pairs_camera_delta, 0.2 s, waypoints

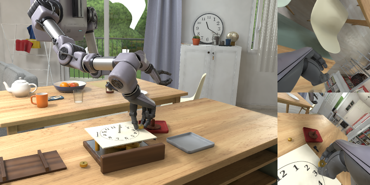R 6 119 1037, -2 97 23, 72 -15 68, 21, tips 15 28 125, 22 63 126, 5 64 125, -11 40 66, -27 38 59. L 190 -97 1728, 96 -8 25, -1 -97 -24, 17, tips 15 -31 124, 22 -62 125, 5 -63 125, -12 -63 121, -32 -64 109. Base. Camera 1301, 2 -97 -23

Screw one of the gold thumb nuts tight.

R: position x=+0 y=+1 z=+0 rotation rx=-0.3 ry=+12.2 rz=+2.9 grip=-1 thumb thumb_x=+0 thumb_y=-2 thumb_z=+0 index index_x=+0 index_y=-1 index_z=+0 middle middle_x=+0 middle_y=-4 middle_z=+0 ring ring_x=+0 ring_y=+0 ring_z=+0 little little_x=+0 little_y=+0 little_z=-1 | L: position x=+0 y=+0 z=+0 grip=-1 thumb thumb_x=+0 thumb_y=+0 thumb_z=+0 index index_x=+0 index_y=+0 index_z=+0 middle middle_x=+0 middle_y=-1 middle_z=+0 ring ring_x=+0 ring_y=+0 ring_z=+0 little little_x=+0 little_y=+1 little_z=-1
